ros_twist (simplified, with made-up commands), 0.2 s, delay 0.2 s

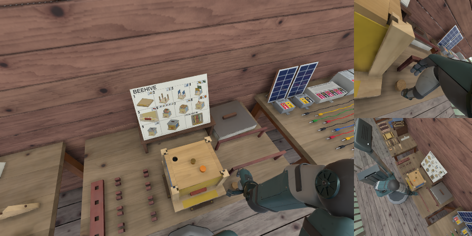R 321 333 80, 0 0 -100, 64 77 0, 54, tips 15 12 124, 21 81 125, 4 82 125. Base. Head 70 53. Camera -34 243 873, 21 57 -80, 94 -35 0

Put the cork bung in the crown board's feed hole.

twist: {linear: {x: -0.039, y: -0.056, z: -0.009}, angular: {x: -0.01, y: -0.01, z: -0.05}}
gripper: {position: 0.055}
thumb: {thumb_x: 0.000, thumb_y: 0.000, thumb_z: 0.000}
index: {index_x: 0.000, index_y: 0.000, index_z: 0.000}
middle: {middle_x: 0.000, middle_y: 0.000, middle_z: 0.000}
cmd_vel: {linear: {x: 0.000, y: 0.000}, angular: {z: 0.00}}
head: {pan: 0.00, tilt: 0.00}
